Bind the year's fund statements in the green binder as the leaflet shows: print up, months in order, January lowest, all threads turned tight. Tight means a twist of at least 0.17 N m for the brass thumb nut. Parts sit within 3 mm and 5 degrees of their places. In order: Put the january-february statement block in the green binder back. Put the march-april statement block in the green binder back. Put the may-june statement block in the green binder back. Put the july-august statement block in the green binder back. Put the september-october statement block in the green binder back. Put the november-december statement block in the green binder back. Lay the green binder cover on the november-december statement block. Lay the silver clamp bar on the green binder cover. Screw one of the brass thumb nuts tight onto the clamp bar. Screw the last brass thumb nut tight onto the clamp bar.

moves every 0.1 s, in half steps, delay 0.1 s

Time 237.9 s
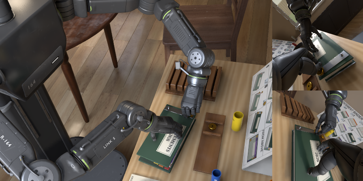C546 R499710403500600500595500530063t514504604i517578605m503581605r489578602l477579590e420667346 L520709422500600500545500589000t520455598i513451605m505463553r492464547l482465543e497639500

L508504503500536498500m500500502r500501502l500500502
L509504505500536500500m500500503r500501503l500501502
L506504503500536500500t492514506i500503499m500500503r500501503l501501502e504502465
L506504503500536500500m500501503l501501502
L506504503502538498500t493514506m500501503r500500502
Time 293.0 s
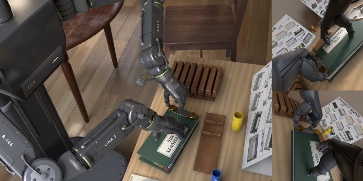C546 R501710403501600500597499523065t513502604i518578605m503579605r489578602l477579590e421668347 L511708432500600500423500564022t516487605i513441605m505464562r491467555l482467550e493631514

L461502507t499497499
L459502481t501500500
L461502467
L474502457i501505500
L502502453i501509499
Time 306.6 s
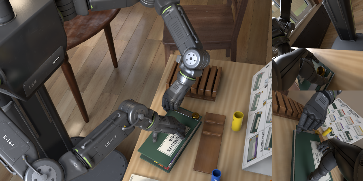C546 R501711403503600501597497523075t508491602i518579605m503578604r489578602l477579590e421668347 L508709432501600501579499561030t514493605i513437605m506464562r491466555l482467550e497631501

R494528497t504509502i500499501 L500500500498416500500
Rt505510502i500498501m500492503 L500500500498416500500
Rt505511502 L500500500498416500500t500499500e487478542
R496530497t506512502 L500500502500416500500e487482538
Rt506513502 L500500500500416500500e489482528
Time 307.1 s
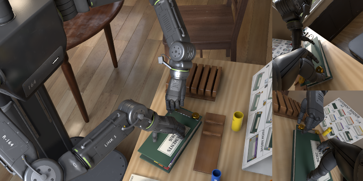C546 R501711403503600500597497523073t509494603i517579606m504579605r489578602l477579590e421668347 L508709432500600501531499595022t513485604i513437605m506464562r491466555l482467550e494627511

Rt507514501 L498500498498418502500e489496528
Rt507515501 L496500497496418502500
Rt507516501i500498499m499491502 L498498496496418501500
R496530499t507515501i500499499 L504498498498416498500
R496528499t506515501i500501500 L508498499498414498500
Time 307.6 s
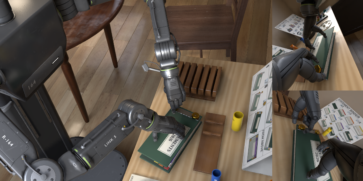C546 R501711403502600500597498524069t511497604i517577606m504580605r489578602l477579590e421668347 L507709432499600502474498597022t513485604i513437605m506464562r491466555l482467550e492628517

Rt506515501m499490502 L508498499498412498500
Rt506515501 L506498499498414498500
Rt506515501m499490502 L504500498500424498500
Rt506515501 L502504498500450498500
Rt506515500m499489501 L502506498500474498500
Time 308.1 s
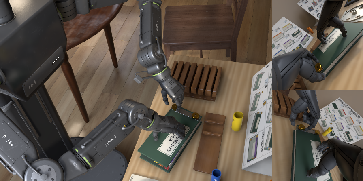C546 R501710403502600500597498524067t512499604i517578606m504579606r489578602l477579590e421668347 L507708432499600500425499566022t513485604i513437605m506464562r491466555l482467550e491637518

L502506500
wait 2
Rt505514501 Li500501501
Rt505514501
Rm500489501
Rm500488501
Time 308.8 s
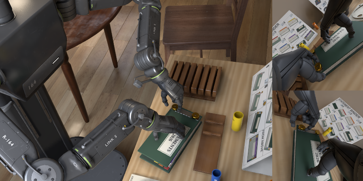C546 R501710403502600500597498524065t513501604i517578606m503579605r489578602l477579590e421668347 L508709432500600500418500557022t513485604i513436606m506464562r491466555l482467550e491639517

hold
Rt504513501
Li500502499
hold
Rm499488501
Rt503512501m499488500
hold
hold
Rt503512500m500488500 Li499502500
L498500498
L498498498
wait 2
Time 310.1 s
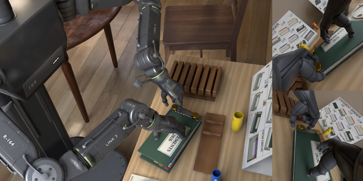C546 R501710403501600500597499524065t513501604i517578606m503579605r489578602l477579590e422668347 L507709432500600500418500557022t513485604i512436605m506464562r491466555l482467550e491639517

Li501502499
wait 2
Rm500487501 L504502499500502500500
Rt502512501i501500499 L510502501502504500500i500502500
L514502500502506500500
L514502500500508500500
L510500501500506500500i500499501
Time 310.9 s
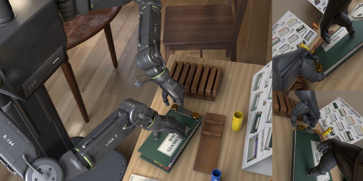C546 R501710403501600500597499524065t513501605i518578605m503579605r489578602l477579590e421668347 L509709432500600500419500558021t513485604i513438605m506464562r491466555l482467550e491638517

Ri499500501 L506500499
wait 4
Rt502511500
hold
hold
Rm501487501 Lt500494500i500507500
L502500500t500489500i501512500
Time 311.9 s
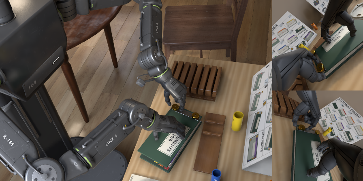C546 R501710403501600500597499523065t513501604i517578606m503578605r489578602l477579590e421668347 L510709432500600500420500560022t513485604i513437606m506464562r491466555l482467550e491638517

Lt499488500i500510500
Rt501511501 Lt500496500
Lt500494498i501510497
Lt502481493i504522491m500500498r500500498l501500499
Lt503470487i506531484m500500497l501500498
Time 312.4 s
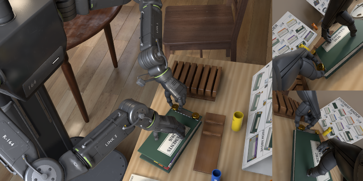C546 R501710403501600500597499523065t513501604i517578606m504578605r489578602l477579590e421668347 L510709432500600500420500560010t513478605i513445606m506464562r491466555l482467550e491638517

Rt500511501 Lt503468485i506532483r500500497
Rm500487500 L498500498500504500500t504467484i506533482m500500497l500500498e502490500
L500500498500510500500r500500498l500500498
L500500498500520500500m500500497r500500498
Rt500512501 L500500500500526500500t503468485r500500498l501499498
L500500498500532500500
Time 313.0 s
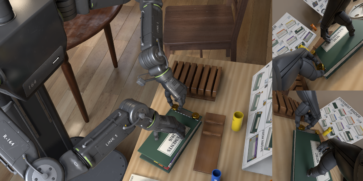C546 R501710403501600500597499523065t513500605i517578606m503578605r489578602l477579590e421668348 L510709432500600500423500564009t514477604i513447605m506464558r491466551l482467546e491637517

L500500498500532500500t502469486i507532483m500500497r500499498l500500498
L500500498500534500500
Rm500488501 L500500498500534500500t500470486i506531484r500499498l500500498
Rm500489501 L500500498500534500500
R493528495t500512500 L500500498500534500500m500499499l500499499
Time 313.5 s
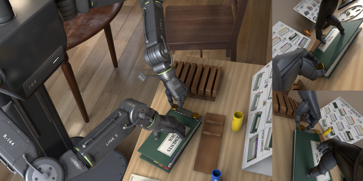C546 R501710403501600500597499523065t513500605i517578606m503577605r489578602l477579590e422668348 L510709432500600500439500580009t516477604i513447605m506464554r492465549l482466543e490634519

L500500498500534500500
L498500498500534500500t498470487r500499499
Rm501490501 L498500498500534500500
L498500498500534500500
L500500498500534500500
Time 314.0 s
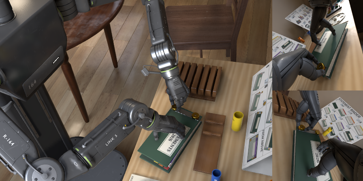C546 R501710403501600500597499523065t513500604i517578606m503577605r489578602l477579590e421668347 L510709432500600500460500592009t516476604i513446606m506463553r492465547l482465543e491631519

Rm500490501 L500500498500532500500e506486487
L500500498500532500500e503496494
L500500498500532500500t497471487
L500500498500524500500
Rt499511501m500491502
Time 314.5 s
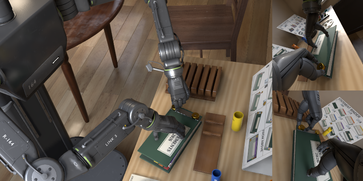C546 R501710403501600500597499523064t513501604i517578606m504578605r489578602l477579590e421668347 L510709432500600500482500598009t516476604i513446606m506463553r492464547l482465542e492629517

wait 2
Rm500491501
hold
Lt497484495i503517494
Rm500492501 Lt499500500i500501500
Lt500501500i500499500
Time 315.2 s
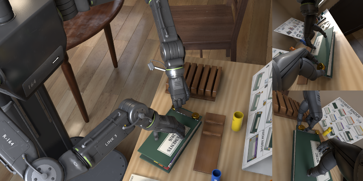C546 R501710403501600500597499523064t513501605i517578606m503577605r489578602l477579590e421668347 L510709432500600500487500599010t515477604i513446606m506463553r492464547l482465542e492628517

Lt500501500i500499500
Lt500501500i500499500
Rt499510501 Lt499502500i500498500
Lt498508499i500492499m500501503r500500502l500501503
Rt499510500 Lt498507500m500500505r500501503
Rt499509500m500493501 Lt498503500i500496500m499500505r500502504l501501505
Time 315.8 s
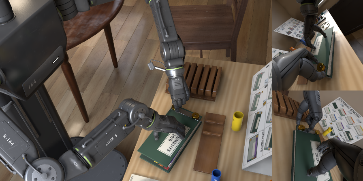C546 R501710403501600500597499523064t513501605i517578606m503577605r489578602l477579590e421668348 L510709432500600500488500599020t515483604i512439605m506463555r492465548l482466544e492628517

Lm499500505r500501505l500501503
Lm500500504r500500503
Lm500500503r500499503l500500501
Rm500494501 Lr500500502l501500501
Lm500500501l501500501
Ll500500501
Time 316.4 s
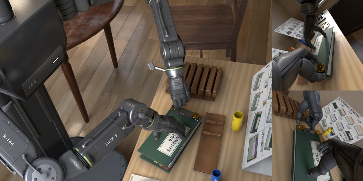C546 R501710403501600500597499523064t513501604i517578606m503578605r489578602l477579590e421668348 L510709432500600500488500599022t513485604i512437606m505463562r492466555l482467549e492628517

Ll500500501
Ll500500501
Rm501494501
hold
Rt498508501
Lt499498500i500504499
L498500498t499492500i500510499
Ri500500499 Lt500489500i501512500
Rt498508500m500495502 L498500498502502500500i501508500
Lt501493498i501507498
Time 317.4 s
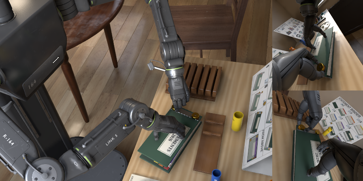C546 R501710403501600500597499523064t513501605i517578605m503578605r489578602l477579590e422668348 L510709432500600500488500599012t512478605i513444606m505463562r492466555l482467550e492628517

Lt502482494i503518493m500500497r500500498l500500498
Lt504472488i505528487l501500498
Rt498507501i500500501 Lt504470486i505529485r500500498
Lt505470486i506530484m500500497r500500498l501500498
L496498499500504502500r500500498
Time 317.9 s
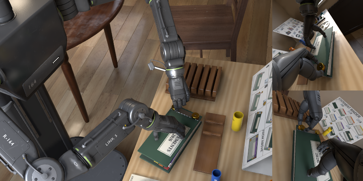C546 R501710403501600500597499523065t512501605i517578605m503577605r489578602l477579590e421668348 L510709432500600500488500599008t512476604i513446605m505463559r492466553l483467548e492628517

Rt498508500 L496498497500510502500m500500497r500500498l500500498
Rm501496502 L498500498500520500500m500500497r500500498l500500498
L498500498500528500500
Rm500497502 L498500498500534500500m500500498r500500498l500499498
Rt498507501 L496498497500536500500
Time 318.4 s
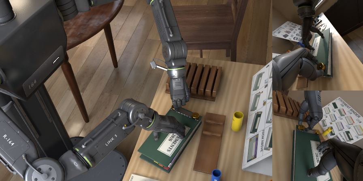C546 R501710403501600500597499523065t513501604i517578606m504578605r489578602l477579590e421668347 L511709432500600500499500600008t514476604i513446605m506463555r492466550l482467545e492629516

Rm500497502 L496498497500536502500
L494500497500538502500t501471486m500499499r500499499l500499499
L496500499500538502500
L494498499500538500500
Rm500498502 L494498499500538500500r499499499
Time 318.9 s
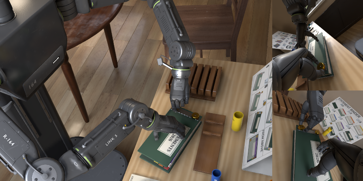C546 R501710403501600500597499523064t513501605i517578606m503577605r489578602l477579590e421668347 L511709432500600500524500597009t515476604i513446605m506462553r492465548l482465543e493633515

Rt498507500 L494498499500536500500
L496500499500526500500
hold
hold
Rm500499502
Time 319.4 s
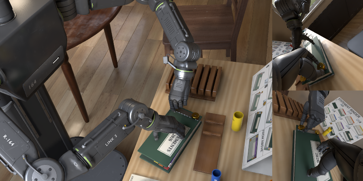C546 R501710403501600500597499523064t513501604i517578606m503578605r489578602l477579590e421668347 L511709432501600500542500591009t514476604i513446605m506462553r491465547l482465543e493636512

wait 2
L494498499500514502500
L492498499500526502500
L492498499502536502500t500471487r500499499
L492498499502538502500
L492498499502538502500
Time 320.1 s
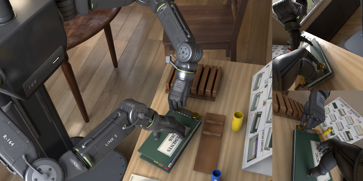C546 R501710403501600500597499523064t513501604i517578606m503578605r489578602l477579590e421668347 L510709432500600500551500586009t513476604i513446605m506462553r491464547l482465543e494637511

Rm500500502 L494498501500538502500e509502473
L494498501500538502500
L494498501500538500500
Rt498506501 L494498501500528500500
hold
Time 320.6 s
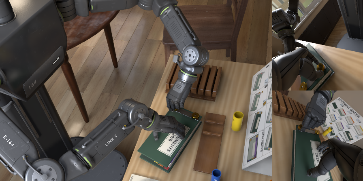C546 R501710403501600500597499523064t513501604i517578606m504578605r489578602l477579590e421668347 L510709432500600500571500570009t511476604i513446605m506462553r491464547l482465543e496638505

L496498501
Lt505470486
hold
Rm500501502
L500500500500500500500
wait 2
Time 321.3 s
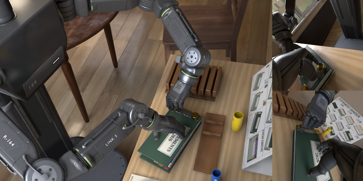C546 R501710403501600500597499523064t513501605i517578606m504578605r489578602l477579590e421668347 L510709431500600500576500565009t512476604i513446605m506462553r491464547l482465543e496638504

hold
Rt498505500 L500500500500500500500
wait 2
Rt498504500m499501501
hold
Lt502484495i503516494
Lt500501500i500501500
Li500499500
Lt500501500i500499500
